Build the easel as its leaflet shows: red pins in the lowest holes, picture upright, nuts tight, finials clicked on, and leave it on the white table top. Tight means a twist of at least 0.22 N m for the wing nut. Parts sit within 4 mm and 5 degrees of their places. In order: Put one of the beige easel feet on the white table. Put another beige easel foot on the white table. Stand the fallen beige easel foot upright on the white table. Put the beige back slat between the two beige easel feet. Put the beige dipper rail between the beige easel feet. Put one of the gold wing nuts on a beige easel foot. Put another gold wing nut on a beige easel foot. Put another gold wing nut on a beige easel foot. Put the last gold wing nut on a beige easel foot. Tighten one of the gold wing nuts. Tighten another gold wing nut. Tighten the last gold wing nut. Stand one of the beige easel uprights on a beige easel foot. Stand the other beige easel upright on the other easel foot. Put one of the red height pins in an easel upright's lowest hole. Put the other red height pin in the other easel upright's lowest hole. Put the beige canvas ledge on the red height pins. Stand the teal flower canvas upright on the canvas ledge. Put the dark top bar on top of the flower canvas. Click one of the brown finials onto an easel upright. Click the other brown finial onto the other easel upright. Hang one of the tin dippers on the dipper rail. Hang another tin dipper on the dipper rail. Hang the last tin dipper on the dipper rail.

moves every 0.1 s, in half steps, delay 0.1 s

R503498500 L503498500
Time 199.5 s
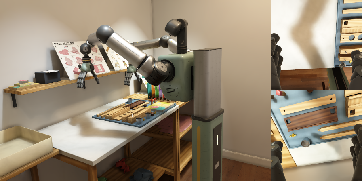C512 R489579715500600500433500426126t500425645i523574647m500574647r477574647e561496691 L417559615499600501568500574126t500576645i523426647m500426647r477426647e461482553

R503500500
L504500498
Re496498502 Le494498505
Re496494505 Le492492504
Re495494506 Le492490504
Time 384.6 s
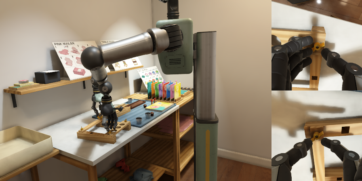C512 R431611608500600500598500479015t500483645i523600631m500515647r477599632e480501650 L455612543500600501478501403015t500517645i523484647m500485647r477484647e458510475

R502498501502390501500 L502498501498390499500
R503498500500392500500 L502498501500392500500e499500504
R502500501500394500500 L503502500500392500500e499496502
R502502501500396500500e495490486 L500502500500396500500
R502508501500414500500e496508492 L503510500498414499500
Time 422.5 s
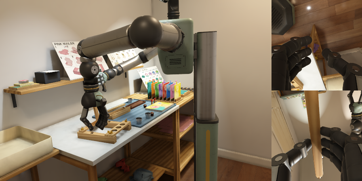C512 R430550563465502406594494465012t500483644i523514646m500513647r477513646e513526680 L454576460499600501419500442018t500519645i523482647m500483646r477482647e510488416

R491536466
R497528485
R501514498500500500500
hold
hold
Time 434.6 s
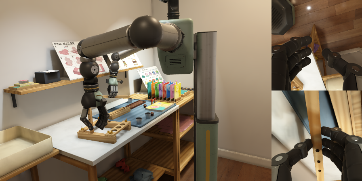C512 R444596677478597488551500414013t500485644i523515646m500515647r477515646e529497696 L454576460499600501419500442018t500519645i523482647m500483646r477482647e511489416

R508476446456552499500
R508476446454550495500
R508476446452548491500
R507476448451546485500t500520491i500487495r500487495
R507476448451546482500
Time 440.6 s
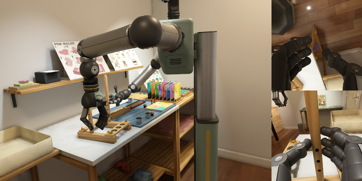C512 R449591604457499410410501543016t500482645i523515647m500516647r477516647e541538686 L454576460499600501419500442018t500519645i523482647m500483646r477482647e510488417

Rt500499500i500501500m500501500r500501500
Rt500495500i500506500m500505500r500505500
Rt500490500i500509500m500509500r500508500
Rt500489500i500511500m500511500r500510500
Rt500493500
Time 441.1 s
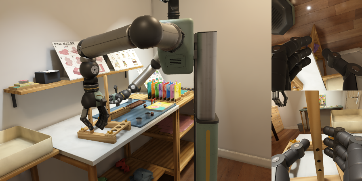C512 R449592604457499410410501543028t500476645i523522647m500522647r477522647e541538686 L454576460499600501419500442018t500519645i523482647m500483646r477482647e510488417

hold
hold
R506498509
R513498523
R519498535
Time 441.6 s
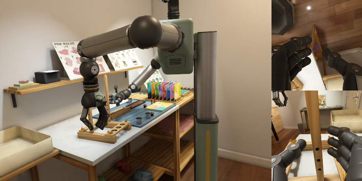C512 R450592606457499410410501543040t500471645i523528647m500528647r477528647e542537687 L454576460499600501419500442018t500519645i523482647m500483646r477482647e510488417

R520498540
R518500536
R515500527
R509498514
R504498505
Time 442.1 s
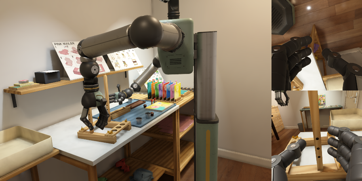C512 R453592614457499410410501543040t500471645i523528647m500528647r477528647e545535689 L454576460499600501419500442018t500519645i523482647m500483646r477482647e510488417

hold
hold
hold
Rt500499501i500501500r500501500
Rt500491503i500513502m500508502r500514502
Rt500476504i500537501m500523503r500539501
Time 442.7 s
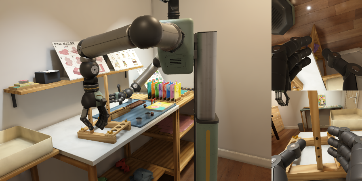C512 R454592614457499410410501543044t500469646i523531648m500530648r477531648e545535689 L454576460499600501419500442018t500519645i523482647m500483646r477482647e510488417

Rt500466502i500554493m500537501r500555493
Rt500463498i500557482m500536497r500556482
Rt500475497i500538482m500524496r500538482
Ri500518489r500518489
Rt500492497i500508493r500508494
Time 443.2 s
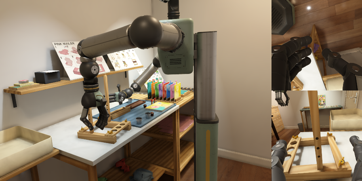C512 R453592614457499410410501543126t500429647i523598633m500573647r477600632e545535689 L454576460499600501419500442018t500519645i523482647m500483646r477482647e510488417

Rt500495498
R506498505501500498500t500499499m500498500
R517500521509500494500t500504499m500495500
R531502541517498491500t500508500m500492500e514448528
R549502565528498483500t500510500m500490500
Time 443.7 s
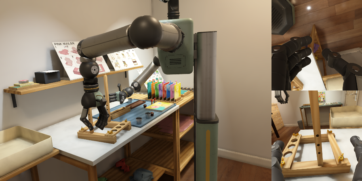C512 R457592619458507410409502542120t500430645i523598633m500568647r477601631e547529693 L454576460499600501419500442018t500519645i523482647m500483646r477482647e510488417

R560504583534498478500t500510500m500490500
R566506591539498475500t500508499m500490499
R570506596542498474500t500506499m500490499
R570506599542498474500t500505500m500489500
R570508596542498474500t500506500m500489500
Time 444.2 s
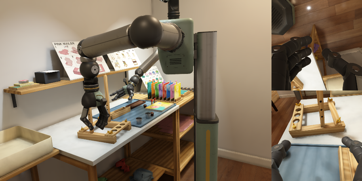C512 R474595644465548420410507544092t500442645i523598633m500552646r477601631e560506701 L454576460499600501419500442018t500519645i523482647m500483646r477482647e510488417

R570508596543498473500t500508500m500489500
R572508597543498473500t500509500m500489500
R568508595542500474500t500509499m500489500
R567508594544500476500t500509499m500488500
R570508593544500476500t500509500m500488500
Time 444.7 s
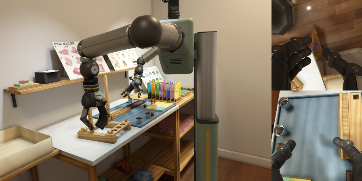C512 R493598671480582447412510547064t500453645i523598633m500535647r477601631e570494701 L454576460499600500419500442018t500519645i523482647m500483646r477482647e510488417

R568508595545500474500t500509500m500488500
R568510595547502475500t500509500m500489500
R567512594545502477500t500510500m500495500
R568512592545502477500t500511500m500496500
R568512592545502477500t500512500
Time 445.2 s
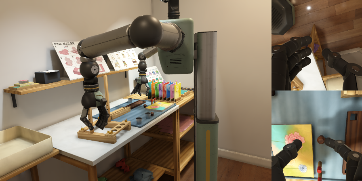C512 R512602698500599486415508553038t500466645i523598633m500522647r477601631e574490701 L454576460499600500419500442018t500519645i523482647m500483646r477482647e510488417

R568512592544502478500t500512500
R567514594544502478500t500504499i500504496m500492498
R565516590543502480500t500512496i500502498m500478492r500499501
R558520579541500483500t500502500i500505496m500501500r500502498
R545530560531500486500t500503500i500505496m500502501r500502498
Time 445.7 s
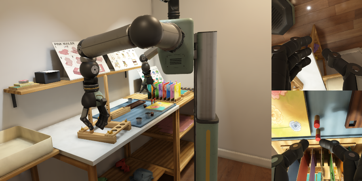C512 R530606724519595525417502556012t500479643i523598634m500508643r477600631e574490701 L454576460499600500419500442018t500519645i523482647m500483646r477482647e510488417

R531540541523502490500t500499502m500512504
R516538522514500495500t500500501r500503497
R507528508
R504514501
hold
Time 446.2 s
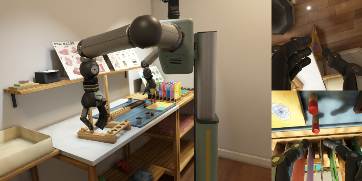C512 R535614730523591535417500556024t500478645i523602630m500520647r477600631e570495701 L454576460499600500419500442018t500519645i523482647m500483646r477482647e510488417

hold
R501498498
R501502498
R500522497501502498500
R500538497
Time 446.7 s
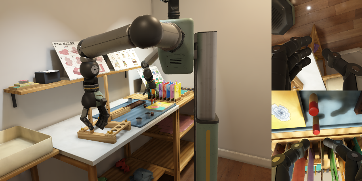C512 R535616730524591535418500557024t500478645i523602630m500520647r477600631e569497701 L454576460499600501419500442018t500519645i523482647m500483646r477482647e510488417

R500538497
R500526500
R501514498
hold
hold
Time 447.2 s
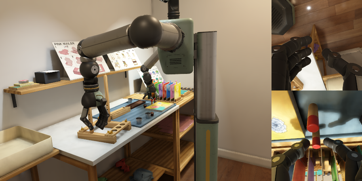C512 R535623730525590535418500557024t500478645i523602630m500520647r477600631e566501701 L454576460499600500419500442018t500519645i523482647m500483646r477482647e510488417

hold
Rt500502500m500498500r500502498
Rt500505500m500495500
Rm500495500
Rt500505500m500495500
Rt500505500m500495500
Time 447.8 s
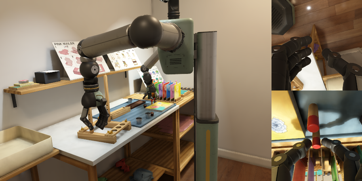C512 R534623730524590535418500557015t500483645i523602630m500515647r477600632e566501701 L454576460499600500419500442018t500519645i523482647m500483646r477482647e510488417

Rt500505500m500495500
Rt500504498m500493497
Rt500511495i500497502m500481491r500500499
Rt500518491i500494505m500471484r500497503
Rt500519490i500494505m500470483r500494504
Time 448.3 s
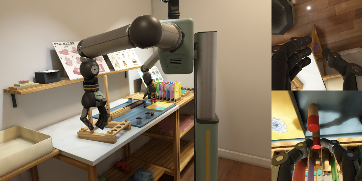C512 R534622730524590535418500557010t500485644i523600631m500513646r477598633e566501701 L454576460499600500419500442018t500519645i523482647m500483646r477482647e510488417

Rt500520491i500494505m500470483r500494504
Rt500519491i500494505r500494504
R503494500i500493505r500493504
R503474500i500494504r500493504
R501450498r500493504
